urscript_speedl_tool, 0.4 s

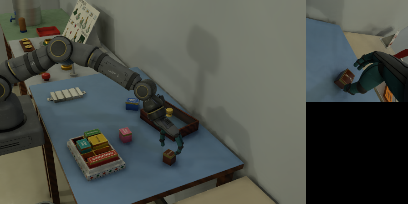R 82 707 921, 0 100 0, 77 0 -64, 49, tips 12 9 105, 20 70 105, 5 71 105. Base. Camera 771, 2 50 87, 100 -3 0

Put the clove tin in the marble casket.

speedl(in_tool([0.000, 0.001, 0.020, 0.00, 0.00, 0.00]), a=5)
rq_move(103)
set_thumb([0.000, 0.003, 0.000])
set_index([0.000, -0.004, 0.000])
set_middle([0.000, -0.004, 0.000])
set_base([0.000, 0.000, 0.000])
